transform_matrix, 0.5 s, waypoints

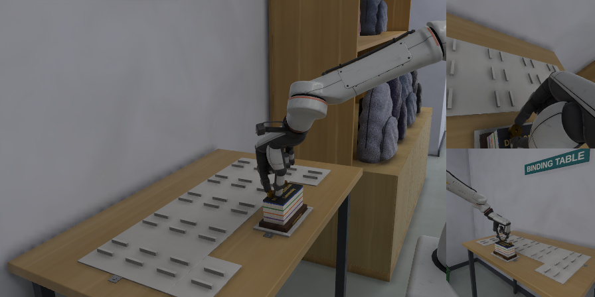R 539 64 100, 0 1 -100, 77 -63 -1, 8, tips 15 47 176, 23 88 178, 10 64 89, -15 61 80, -32 59 73. Base. Camera 137 1026 542, 47 -83 -30, -88 -48 -5
matrix: 0.634 0.773 0.002 0.539 0.773 -0.634 0.010 0.064 0.009 -0.005 -1.000 0.100; gripper: 0.008; thumb: 0.015 0.047 0.176; index: 0.023 0.088 0.178; middle: 0.010 0.064 0.089; ring: -0.015 0.061 0.080; little: -0.032 0.059 0.073
base: 0.000 0.000 0.000

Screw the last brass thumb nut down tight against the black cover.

matrix: 0.636 0.772 0.002 0.533 0.772 -0.636 0.010 0.047 0.009 -0.005 -1.000 0.161; gripper: 0.037; thumb: 0.020 0.024 0.176; index: 0.021 0.111 0.178; middle: 0.009 0.062 0.102; ring: -0.015 0.058 0.091; little: -0.030 0.056 0.082
